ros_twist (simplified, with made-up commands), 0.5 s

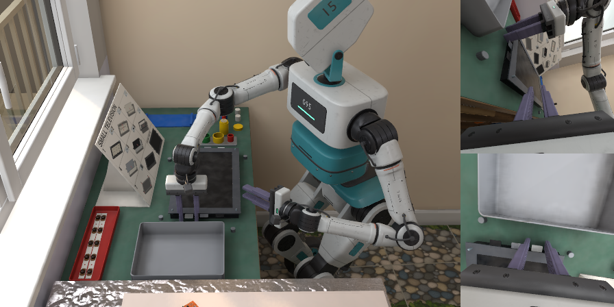R 579 -6 762, 0 0 -100, 90 -43 0, 39. L 374 20 820, 34 -93 -12, -7 -15 99, 20. Base. Camera 1020 1228 1949, -35 -73 -58, -90 44 -1

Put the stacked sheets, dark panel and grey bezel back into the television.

right_twist: {linear: {x: -0.006, y: 0.003, z: 0.043}, angular: {x: 0.00, y: 0.01, z: 0.00}}
right_gripper: {position: 0.039}
left_twist: {linear: {x: 0.000, y: 0.000, z: 0.000}, angular: {x: 0.00, y: 0.00, z: 0.00}}
left_gripper: {position: 0.020}
cmd_vel: {linear: {x: 0.000, y: 0.000}, angular: {z: 0.000}}
